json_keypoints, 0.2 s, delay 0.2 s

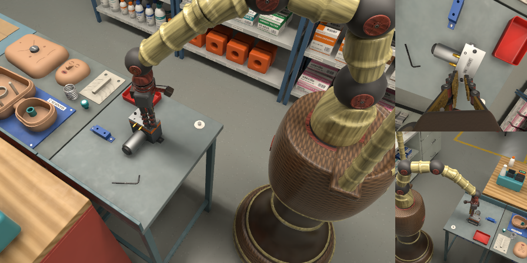R 630 138 113, 0 0 -100, 27 -96 0, 16. Base. Camera 198 716 1017, 23 -54 -81, -92 -39 -1
{"arm": {"points": [629.8, 137.8, 233.4, 625.0, 155.0, 113.4, 634.6, 120.5, 113.4]}, "base": [0.0, 0.0, 0.000]}

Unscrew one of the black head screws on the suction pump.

{"arm": {"points": [629.0, 131.5, 233.5, 640.5, 145.7, 113.5, 618.1, 117.8, 113.4]}, "base": [-0.1, 0.0, 0.000]}
